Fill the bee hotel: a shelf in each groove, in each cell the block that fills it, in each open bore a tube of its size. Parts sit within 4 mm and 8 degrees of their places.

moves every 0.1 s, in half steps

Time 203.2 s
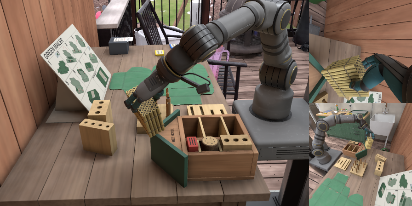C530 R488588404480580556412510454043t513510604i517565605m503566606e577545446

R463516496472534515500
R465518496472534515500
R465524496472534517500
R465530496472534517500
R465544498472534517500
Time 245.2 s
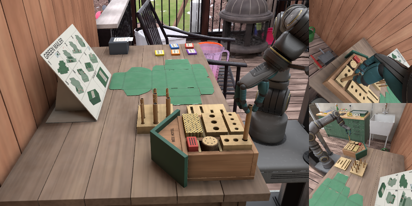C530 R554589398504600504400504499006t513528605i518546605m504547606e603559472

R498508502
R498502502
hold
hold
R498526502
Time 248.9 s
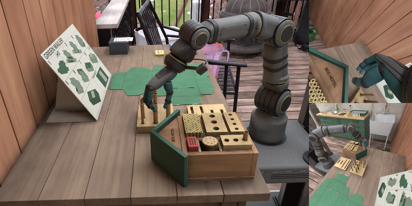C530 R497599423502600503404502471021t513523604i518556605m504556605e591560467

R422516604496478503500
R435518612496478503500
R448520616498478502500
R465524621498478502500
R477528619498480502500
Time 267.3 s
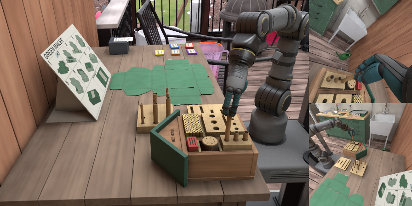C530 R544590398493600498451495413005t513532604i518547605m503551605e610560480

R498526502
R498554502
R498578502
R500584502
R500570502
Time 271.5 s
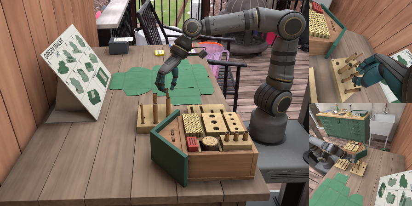C530 R507609469500600500414500449019t513524605i518555605m503555605e606559481

R500538500
R500534500
R500524500
hold
hold
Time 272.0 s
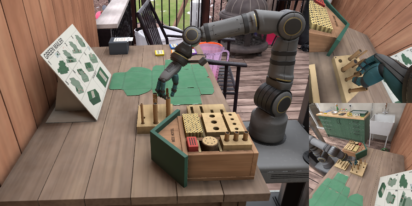C530 R507615469500600500414500449019t513524605i518555605m503555605e606559481

Rt500503500i500498500m500497500
Rt500505500i500496500m500494500
Rt500505500i500495500
Rt500505500i500495500m500494500
Rt500505500i500495500m500494500
Rt500505500i500495500m500494500
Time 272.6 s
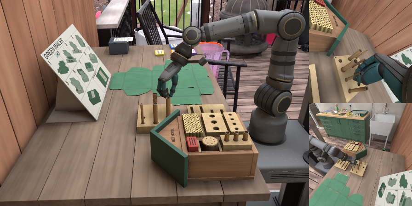C530 R507615469500600500414500449006t513530605i518549605m503548606e606559481

Ri500495500m500496499
Rt500502499i500495500m500498499
Rt500503498i500499499
Rt500503499i499500499m501498499
Ri499501499
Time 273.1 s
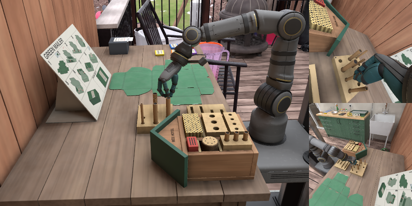C530 R507615469500600500414500449001t513531605i518543606m503546606e606559481

Ri500502499
hold
hold
hold
hold
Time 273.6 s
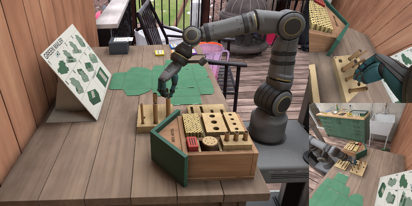C530 R507615469500600500414500449002t513531605i518546605m504546606e606559481

R498470500
R500442500
R513422492500504500500
R529418479500508500500
R554424459500512500500
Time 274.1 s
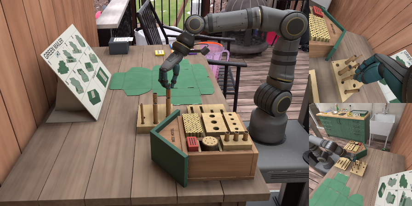C530 R509605468500600500413500450002t513531605i518546605m504546606e609560481

R574432443500516500500
R586444429500520500500
R588452421500524500500
R587460415500524500500
R587464409500526500500
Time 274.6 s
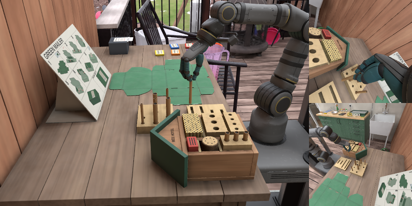C530 R527591452499600501406499465002t514531605i518546605m504546606e624563483

R582468404500526498500e535514492
R577470400500526498500e519508493
R572474395498526498500e506502487
R568480392498526500500
R561488389498528500500
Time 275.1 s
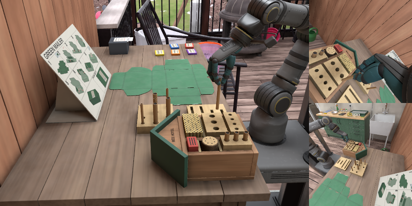C530 R545585429499600501401499484002t514531605i518546605m504546606e629565480

R553496390498526498500
R540510408498520498500
R526520435498514498500
R513518466500508500500
hold
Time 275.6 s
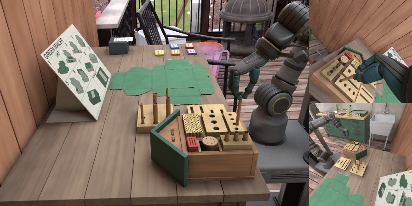C530 R553587411499600501400499499002t514531605i518546605m504546606e625563473

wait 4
R496500503
hold
hold
hold
R496502501502500498500
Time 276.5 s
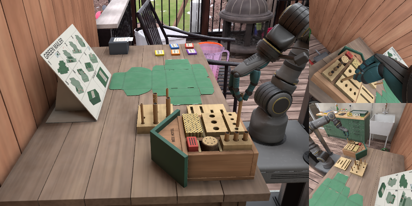C530 R553587411499600501400499499002t514531605i518546605m504546606e625563473

R496506501504500497500
R496514501504500497500
R496518503
R496516503502500500500
hold
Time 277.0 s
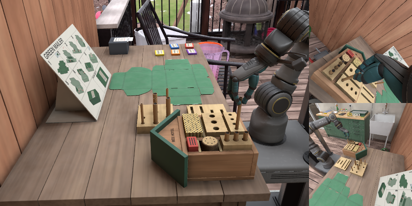C530 R553590411500600503400500499002t514531605i518546605m504546606e624563473

hold
hold
R498526500
R500554500
R500578500
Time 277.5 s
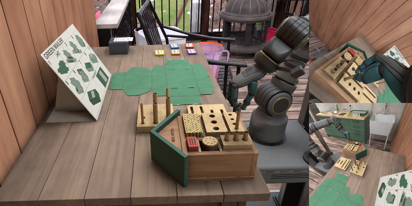C530 R553596410500600504400500499002t514531605i518546605m504546606e625563473

R500582502
R498570502
R498548502m500498499
R498526502t500501500m500499500
Rt500499500i500501500m500501500
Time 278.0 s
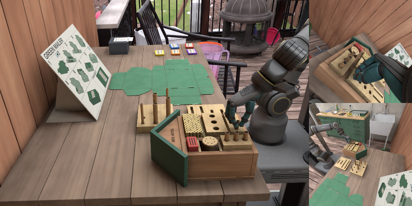C530 R553608411500600504400500499003t514531605i518546605m504546606e627564474

Rt500498500i500502500m500501500
Rt500498500i500503500m500502500
Rt500497500i500503500m500503500
Rt500495500i500506500m500507499
Rt500495499m500507499
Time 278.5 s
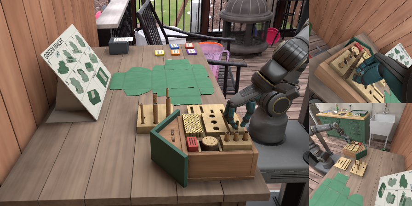C530 R553608411500600503400500499013t513526605i518551605m504552606e628564474

Ri500504500
Rt499498500m500502500
hold
hold
R496478503
R491458508
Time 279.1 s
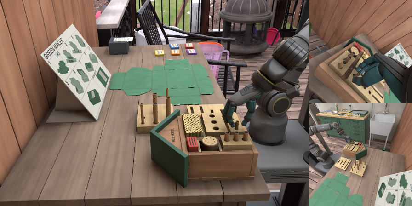C530 R553606411500600503400500499019t513524605i518554605m504555605e627564474

R468454526
R441464550
R417480572
R402490585498500500500
R397498590
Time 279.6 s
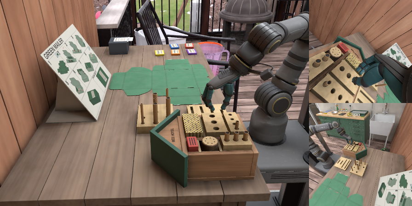C530 R538600423501600503400501499019t513524605i518554605m504555605e625563474

R393504592498500500500
R393506592
R393510592498500500500
R393512592
R393514592498500502500
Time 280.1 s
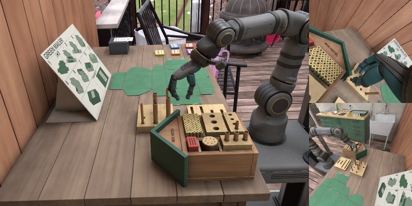C530 R517602441501600501400501499019t513524605i518554605m504555605e615560474

R395518592
R401524587498500502500
R417528572
R438528553
R464520530
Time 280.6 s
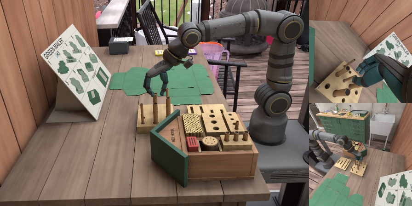C530 R497607459501600500400501498019t513524605i518554605m504555605e601559474

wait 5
R500500500
hold
R500500500
hold
R500500500
hold
hold
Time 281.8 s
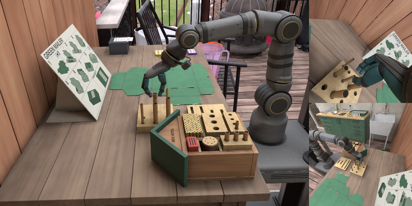C530 R496608460500600501400500499019t513524605i518554605m504555605e599559474

R500514502498502500500
R500528502
R500536502
R498534502
R498524502
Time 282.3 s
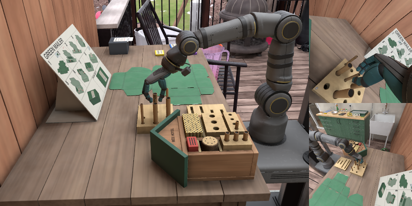C530 R496614460500600500400500499019t513524605i518554605m504555605e599559474

hold
hold
Rt500504500i500498501m500497500
Rt500507500i500496501m500495500
Ri500495500m500495500
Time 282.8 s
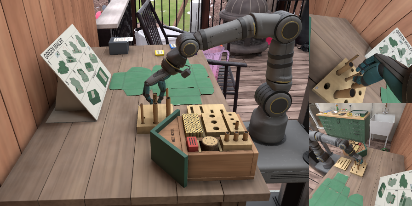C530 R496615460500600500400500499011t513528605i518552606m504552606e599559474

Rt500506500i500493500m500494500
Rt500506500i500493500m500494500
Rt500506500i500493500m500494500
Rt500502499i500496499m500499499
Rt500503498i499497498
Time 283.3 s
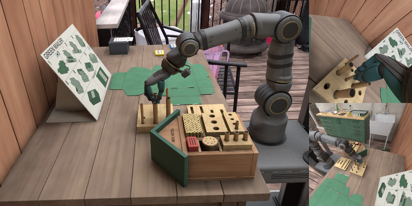C530 R496615460500600500400500499002t513532606i518545606m504547606e599559474

Ri499499499m500499499
Ri500501499
Ri500502500
hold
hold
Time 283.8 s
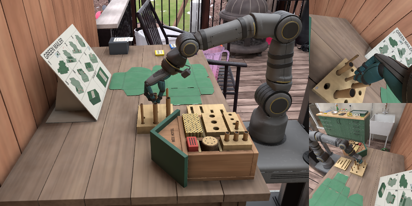C530 R496615460500600500400500499002t512531605i517543606m503547606e599559474

hold
R500470500
R502440500
R509408492
R522394484
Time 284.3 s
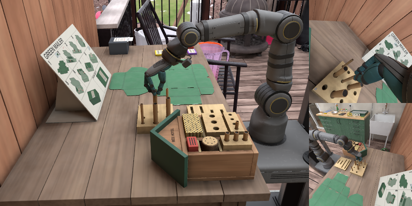C530 R497604459500600500400500499002t512531605i517543606m503547606e600559474

R542394469
R562406456
R578426443
R589442435
R596456430
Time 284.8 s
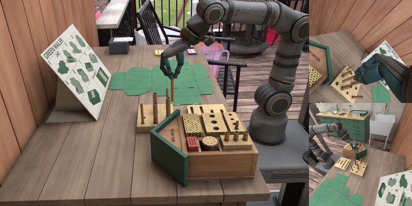C530 R512586448499600500400499500002t512531605i517543606m503547606e609559474

R598466427
R599478425
R599486425
R601494425
R601500425
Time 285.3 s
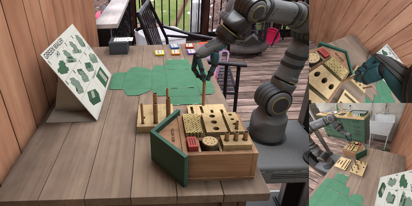C530 R534582431499600500400499500002t512531605i517543606m503547606e621562475

R600508427
R596514430502498498500
R578522443
R554524459
R527518479
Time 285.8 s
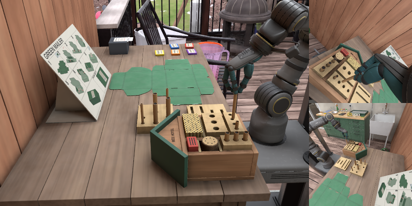C530 R551586418500600501400500499002t512531605i517543606m503547606e628564475

R511508492
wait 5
R496500503
hold
R496500503
hold
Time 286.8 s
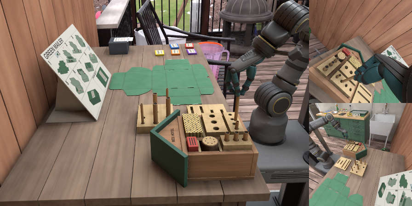C530 R553587417500600501400500499002t512531605i517543606m503547606e629565475

hold
R498504500498500502500
R498508498499500506500e502500510
R500516498e500500514
R500520500e498500514
Re497500509
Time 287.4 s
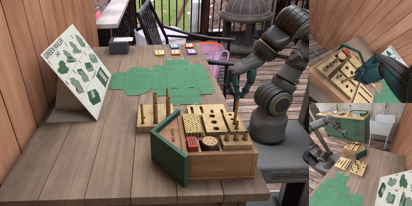C530 R553589417497600500400497499002t512531605i517543606m503547606e629565477

hold
hold
hold
R496528503e496498511
R496556503e499500516
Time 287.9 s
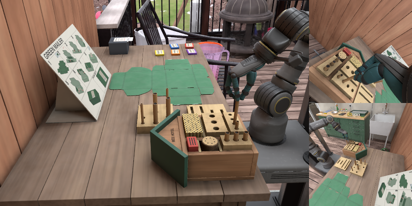C530 R553591417497600500400497499002t512531605i517543606m503547606e629565478

R498580500e503502516
R498584500e502502514
R498570502e500502510
R498548502t502503499
R498526502t501501500i500501500m500499500
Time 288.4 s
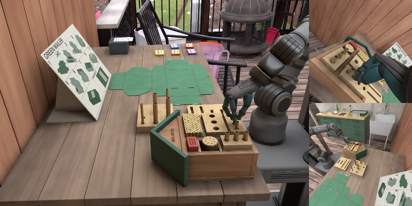C530 R553607417497600500400497499002t512531605i517543606m503547606e629565481

Rt500499500m500501500
Rt500499500i500502501m500502500
Rt500498500i500503501m500503500
Rt500498500i500504501m500503500
Rt500495500i500509500m500505500
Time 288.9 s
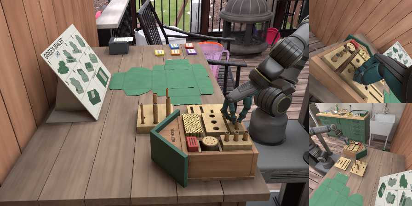C530 R553608417497600500400497499007t512528605i517545606m503549606e629565481

Rt500494500i500512500m500506500
Rt501497500i500512500
Ri500505499
hold
hold
